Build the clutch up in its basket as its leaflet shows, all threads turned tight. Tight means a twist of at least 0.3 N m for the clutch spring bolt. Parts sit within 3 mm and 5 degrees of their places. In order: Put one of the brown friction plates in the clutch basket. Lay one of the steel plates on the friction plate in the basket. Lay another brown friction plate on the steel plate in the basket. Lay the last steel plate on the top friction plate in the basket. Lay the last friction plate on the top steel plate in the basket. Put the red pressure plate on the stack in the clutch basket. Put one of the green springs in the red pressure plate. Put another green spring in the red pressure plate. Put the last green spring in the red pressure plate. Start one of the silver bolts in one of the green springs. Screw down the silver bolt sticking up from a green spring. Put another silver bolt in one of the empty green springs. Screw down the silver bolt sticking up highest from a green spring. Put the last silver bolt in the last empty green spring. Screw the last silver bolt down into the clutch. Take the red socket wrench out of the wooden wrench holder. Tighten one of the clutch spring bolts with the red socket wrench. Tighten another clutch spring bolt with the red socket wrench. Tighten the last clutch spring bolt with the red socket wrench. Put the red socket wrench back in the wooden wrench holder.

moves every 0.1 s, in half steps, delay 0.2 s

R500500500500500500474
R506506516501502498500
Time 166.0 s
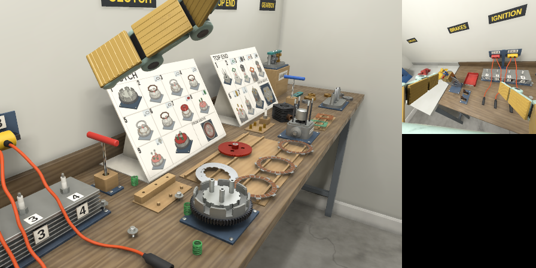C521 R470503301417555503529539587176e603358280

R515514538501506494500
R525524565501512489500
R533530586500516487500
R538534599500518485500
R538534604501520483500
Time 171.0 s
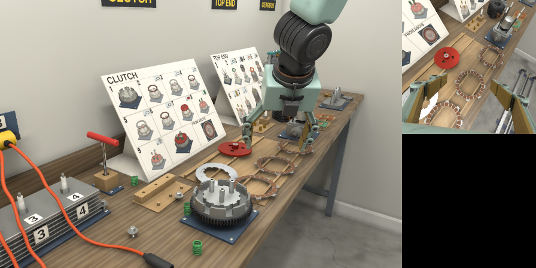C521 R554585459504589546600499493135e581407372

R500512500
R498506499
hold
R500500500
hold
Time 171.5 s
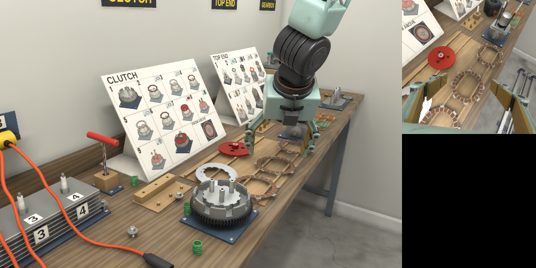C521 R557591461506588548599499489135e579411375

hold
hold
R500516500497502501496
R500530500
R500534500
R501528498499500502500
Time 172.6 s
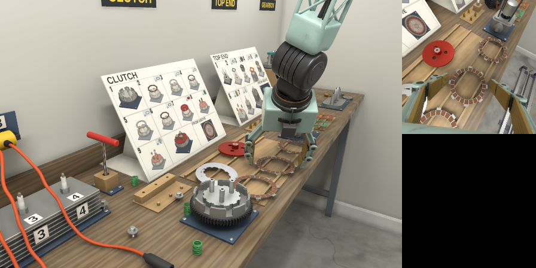C521 R557599461506588547599500488131e577417380

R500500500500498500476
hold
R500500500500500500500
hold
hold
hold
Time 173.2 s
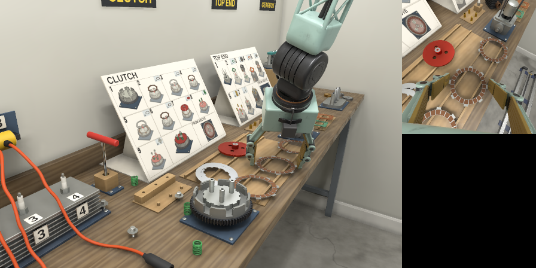C521 R557599461505588547599500489120e577417380

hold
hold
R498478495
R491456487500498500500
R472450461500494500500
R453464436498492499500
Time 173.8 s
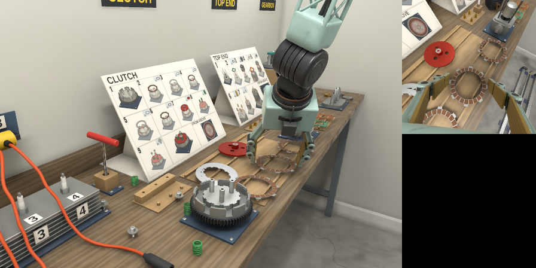C521 R556596460505588547599500489119e578416379

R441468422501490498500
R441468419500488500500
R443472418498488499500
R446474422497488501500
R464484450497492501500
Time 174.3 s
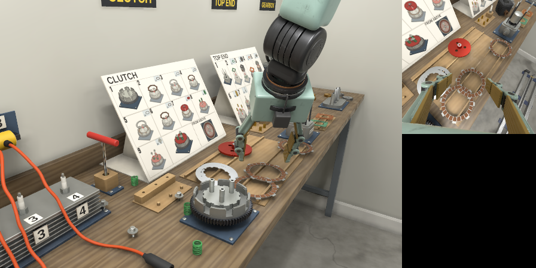C521 R542586442501588548600500498107e572405364

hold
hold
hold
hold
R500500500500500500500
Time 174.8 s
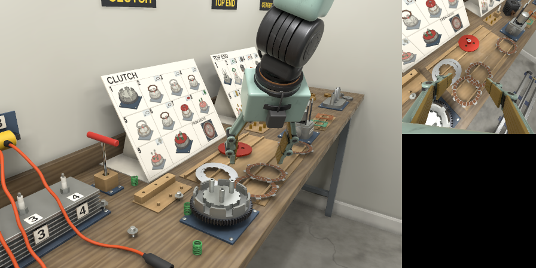C521 R536583434499588548600500503107e569401356

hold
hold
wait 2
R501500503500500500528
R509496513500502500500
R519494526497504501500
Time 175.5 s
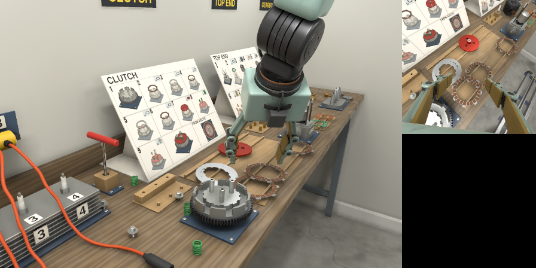C521 R536583433499588548600500503107e569401356

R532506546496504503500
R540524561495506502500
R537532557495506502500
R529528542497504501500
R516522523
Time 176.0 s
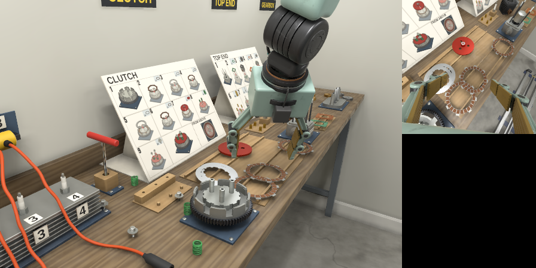C521 R543585443500589545600501499135e574403363

R504520506502502501500
R500512500
R500504500
R500502500
hold
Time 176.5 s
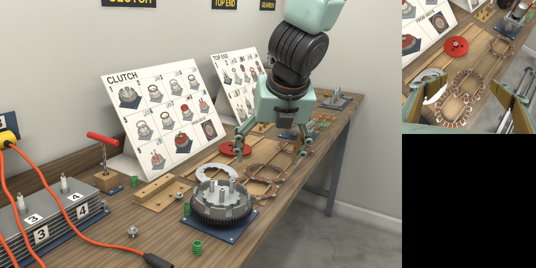C521 R547591448500590544600502497135e576408370

hold
hold
R500514500500500500496
R500530500
R498534499
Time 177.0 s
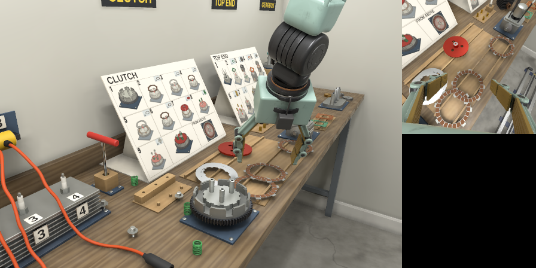C521 R547591449500590544600502497135e575408370

R499528497
R500520500
R500514500
R500506500
hold
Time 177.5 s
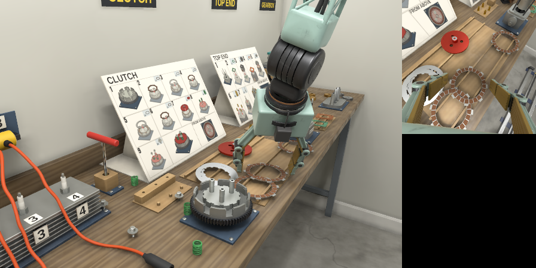C521 R547598448500590544600502497131e573414373

hold
R500500500500500500476
hold
hold
hold
hold
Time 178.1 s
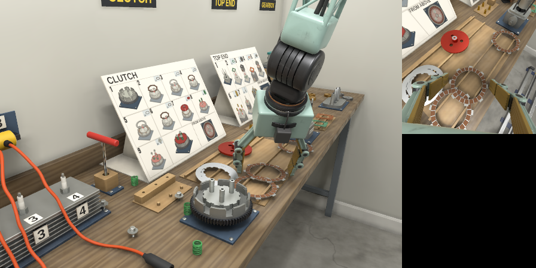C521 R547599448500590544600502497125e572414374

hold
hold
hold
R500478500
R499454497
R490434480498496499500
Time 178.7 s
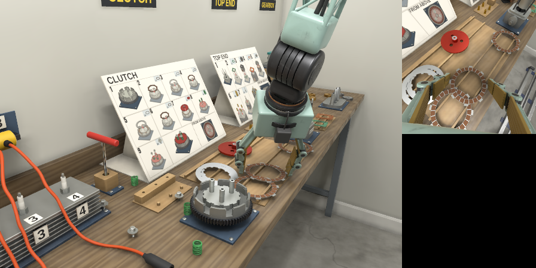C521 R547599448500590544600502497119e572414374

R473432463500494500500
R458446443501492498500
R448468427501492498500
R442482420501490498500
R441480417501488498500
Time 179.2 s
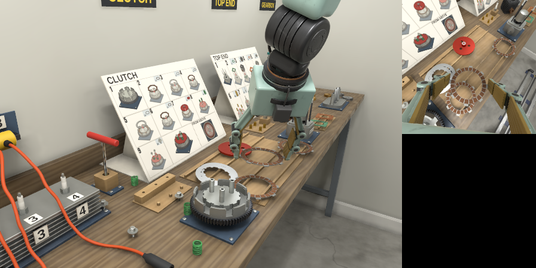C521 R541584441498589545600502501119e574402362

R443482418498488499500
R441482419498488499500
R442480420498488499500
R444480421497490501500
R450488428497490501500
